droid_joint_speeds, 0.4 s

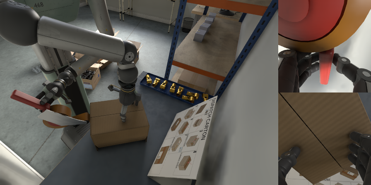R joints 86 0 -113 62 -67 9 42, 578 5 209, -2 2 -100, -37 93 2, 90, tips 0 -55 145, 23 53 146, 0 53 146, -23 52 146. L joints 27 1 -114 82 66 0 -103, 352 -266 309, 63 -74 25, 47 62 63, 16, tips 0 20 143, 23 -13 146, 0 -13 147, -23 -13 146. Torso joints 925. Base. Camera 883 -298 776, -44 54 -72, 75 65 4

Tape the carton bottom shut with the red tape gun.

[0.00, -0.01, 0.00, -0.01, 0.00, 0.00, 0.00, 0.29, 0.000, 0.000, 0.000, 0.000, 0.000, 0.000, 0.000, 0.000, 0.000, 0.000, 0.000, 0.000, -0.04, -0.04, 0.00, 0.02, 0.01, -0.02, -0.04, 0.99, 0.000, 0.000, 0.000, 0.000, -0.004, 0.001, 0.000, 0.000, 0.000, 0.000, 0.003, -0.003, 0.000, 0.000, 0.000, 0.000]
